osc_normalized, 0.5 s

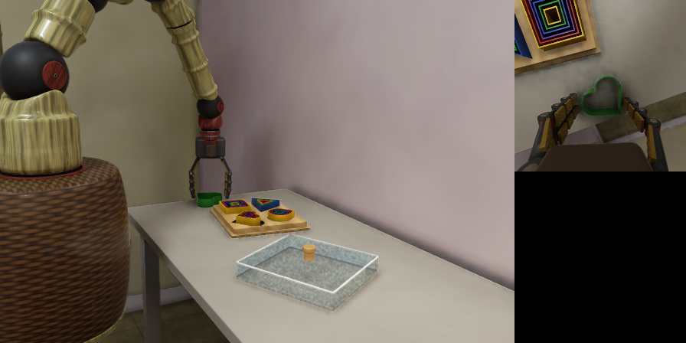R 561 301 32, -1 0 -100, -92 39 0, 93. Base. Camera -90 -1054 446, 51 83 -22, 86 -52 2

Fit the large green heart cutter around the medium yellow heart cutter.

[-0.006, -0.001, -0.003, -0.001, -0.010, 0.000, -0.18, 0.000, 0.000, 0.000]
